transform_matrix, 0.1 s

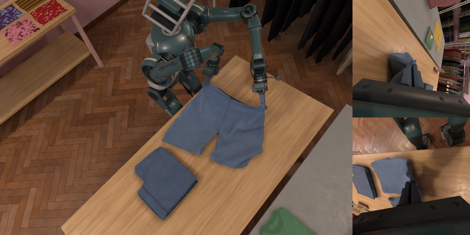R 264 -72 982, -11 -37 -92, 7 92 -38, 4. L 597 -97 988, 45 -67 -60, -7 -69 72, 4. Base. Camera 644 -841 2135, -33 37 -87, 87 47 -12
right matrix: -0.992 0.068 -0.106 0.264 0.102 0.923 -0.370 -0.072 0.072 -0.378 -0.923 0.982; gripper: 0.004
left matrix: 0.891 -0.065 0.449 0.597 0.285 -0.690 -0.665 -0.097 0.353 0.720 -0.597 0.988; gripper: 0.004
base: 0.000 0.000 0.000

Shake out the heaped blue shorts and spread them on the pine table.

right matrix: -0.991 0.074 -0.109 0.266 0.110 0.919 -0.379 -0.052 0.072 -0.387 -0.919 0.964; gripper: 0.006
left matrix: 0.895 -0.066 0.440 0.599 0.273 -0.700 -0.660 -0.080 0.352 0.711 -0.609 0.971; gripper: 0.000
